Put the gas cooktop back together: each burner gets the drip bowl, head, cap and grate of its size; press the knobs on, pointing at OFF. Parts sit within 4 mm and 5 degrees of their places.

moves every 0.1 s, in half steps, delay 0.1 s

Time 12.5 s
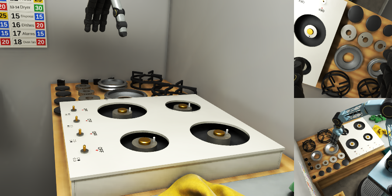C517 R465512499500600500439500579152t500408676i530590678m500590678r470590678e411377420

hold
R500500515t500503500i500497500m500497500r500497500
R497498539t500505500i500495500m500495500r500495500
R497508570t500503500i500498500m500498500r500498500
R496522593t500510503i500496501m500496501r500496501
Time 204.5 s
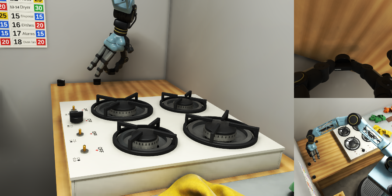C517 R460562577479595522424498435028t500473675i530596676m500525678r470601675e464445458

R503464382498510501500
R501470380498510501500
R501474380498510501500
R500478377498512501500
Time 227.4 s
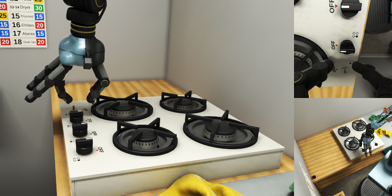C517 R451555442488597521405495469037t500469676i530625657m500529678r470625657e448396357

R469504599504496501500e532502590
R469504599504496501500
R467504599504496501500
R467504601502496501500
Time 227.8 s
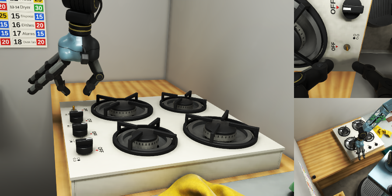C517 R445556463487597522406495467037t500469676i530625657m500529678r470625657e454397377

R464506602502496501500
R463506606504496501500
R463506608504494501500
R465506608
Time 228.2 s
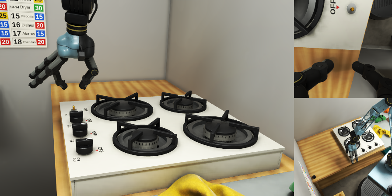C517 R437557484486596522407495464037t500469676i530625657m500529678r470625657e457400397

R463506608502496501500
R460506609504496501500
R463508608504496501500
R463508608504496501500
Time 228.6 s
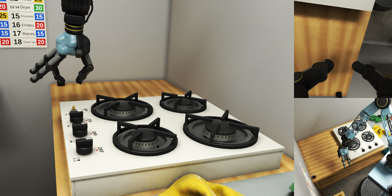C517 R429559506484596523408494461037t500469676i530625657m500529678r470625657e458405416

R461508607504496501500
R461508607504496499500
R463510606502496499500
R461512607502496501500
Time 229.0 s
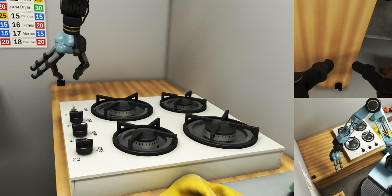C517 R421561528483596524409495458037t500469676i530625657m500529678r470625657e457412434

R461512607
R459512605504498501500
R457512606504496499500
R459514605
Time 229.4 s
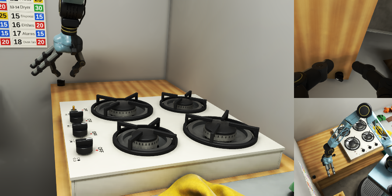C517 R412563550482595524410494456037t500469676i530625657m500529678r470625657e454422451

R459516605
R458518604502500501500
R457520600
R464520583
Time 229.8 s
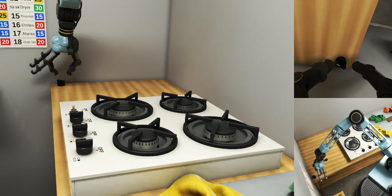C517 R404567572481595524411494455037t500469676i530625657m500529678r470625657e448433467

R473516559
R487506530
hold
hold
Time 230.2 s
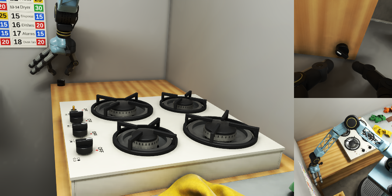C517 R400570580482595525411494456037t500469676i530625657m500529678r470625657e445437473

hold
hold
R500520500500498500500
R500536500500496500500
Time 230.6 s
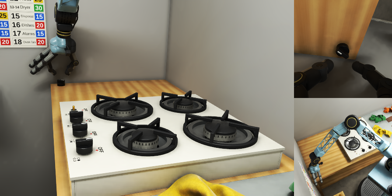C517 R400570579482595525411495455037t500469676i530625657m500529678r470625657e445438473

R500546500500496500500
R500538500t500502500m500499500
R501524498t500505500m500496500
R500512500t500505500
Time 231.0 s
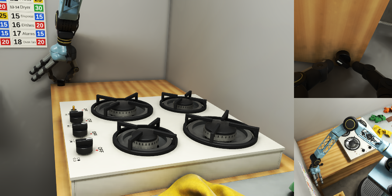C517 R400578579481595525412494454034t500470676i530625657m500528678r470625657e446443476

Rt500505500m500496500
Rt500505500m500496500
Rt500505500m500496500
Rt500505500m500496500
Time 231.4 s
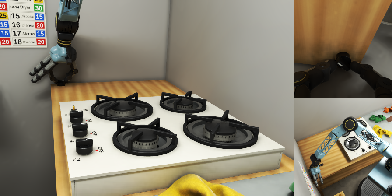C517 R400579579481595525412495454024t500476676i530625657m500523678r470625657e445443476

Rt500505500m500496500
Rt500505500m500496500
Rt500502499m500496499
Rt500506497i500497503m500490496r500496504
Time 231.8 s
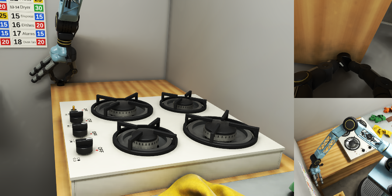C517 R400579579481595525412495454018t500480676i530625657m500521678r470625657e445443476

Rt500510495i500493506m500483493r500493506
Rt500511496i500491507m500482493r500493506
R501498498t500510496i500492506m500482493r500492506e506502495
R506486487i500492506r500492506e510490486
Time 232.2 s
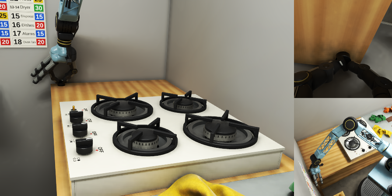C517 R400579579481595525412495454012t500483674i530616664m500519677r470617664e446443476

R510474472i500492505m500482492r500492506e514474473
R517470440i500492505r500492505
R523478411t500509497i500492505r500492505
R528492394i500492505
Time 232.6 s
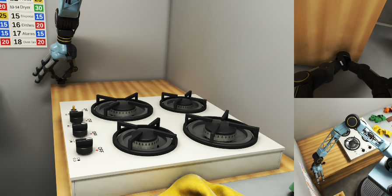C517 R403574569481595525411495454012t500483674i530606671m500518677r470606671e449435468

R529506392i500492505r500494503
R525520407
R517524432t500509496i500497501m500481492r500495502
R509522463i500499500r500495502
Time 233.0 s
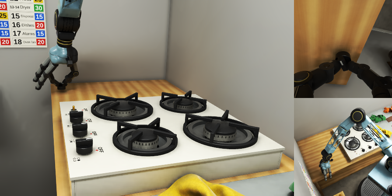C517 R408577550481595525412495454012t500483674i530598675m500519677r470600674e452427459

R504516487i500501499m500482492
R500508500500500500500t500504498i500508496m500487494r500505498
Rt500495501i500516490m500499499r500516491
Rt500489502i500521486m500506500r500521486
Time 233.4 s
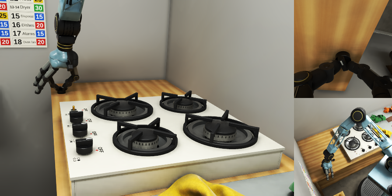C517 R409579548481595525412495454013t500482674i530606671m500518677r470604672e452427459

Rt500489502i500519486m500508501r500520486
Rt500489502r500513490
Rt500495501
Rt500499500m500501500
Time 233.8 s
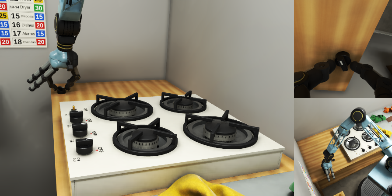C517 R409579548481595525412495454031t500471676i530624658m500526678r470622659e452427459

Rr500503497
Rr500504496
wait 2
R501476498r500505496
R501454498
R501450498498510501500r500502498
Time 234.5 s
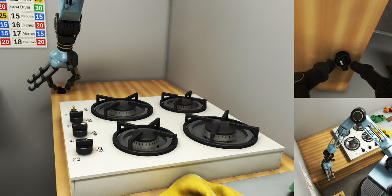C517 R409576548481595525411495454031t500472676i530624657m500526678r470624658e452425456

R498468499493522504500t500502500m500498500
R497484503487546509500m500497499
R498494501482566512500t500506498i500498502m500490497r500496504
R498498499482576512500t500501500i500500499m500499500r500499500
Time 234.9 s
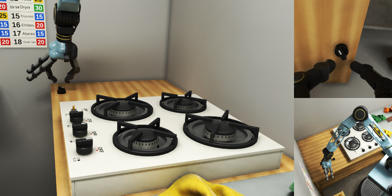C517 R409570548483596523404489476027t500473676i530624657m500523677r470625657e446419457

R500498500483576510500t500505499i500499501m500494499r500498502
R499498502483576510500t500499501i500502498m500504502r500502498
R499498502483576508500i500504496
R498498501483576508500i500503497
